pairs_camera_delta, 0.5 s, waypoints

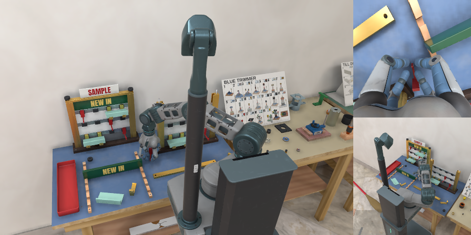R -145 214 1601, -2 83 55, -60 -45 66, 26, tips 0 -22 157, 23 0 157, 0 22 157, -23 0 157. Base. Camera 1096, 2 -83 -55

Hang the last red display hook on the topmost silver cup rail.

position x=-1 y=+10 z=+6 rotation rx=+0.0 ry=-0.1 rz=+0.0 thumb thumb_x=+0 thumb_y=+2 thumb_z=+0 index index_x=-2 index_y=+0 index_z=+0 middle middle_x=+0 middle_y=-2 middle_z=+0 ring ring_x=+3 ring_y=+0 ring_z=+0 | base forward=+0 left=+0 turn_left=+0.0
